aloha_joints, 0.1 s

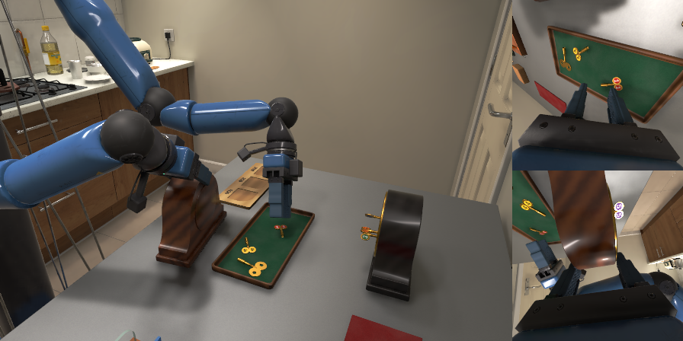R joints -17 17 99 50 -100 -65, 484 81 156, -10 76 -64, -99 -13 0, 65. L joints 8 28 70 32 -89 -6, 647 179 55, 22 -51 -83, 6 86 -51, 39. Torso joints 717. Base. Camera 892 -471 493, -38 82 -44, 91 42 0
[0.148, 0.495, 1.228, 0.567, -1.557, -0.108, 0.41, -0.291, 0.301, 1.719, 0.873, -1.741, -1.126, 0.70, 0.717, 0.000, 0.000, 0.000]

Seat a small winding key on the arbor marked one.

[0.186, 0.460, 1.252, 0.666, -1.512, -0.539, 0.41, -0.291, 0.301, 1.713, 0.873, -1.740, -1.132, 0.61, 0.717, 0.000, 0.000, 0.000]
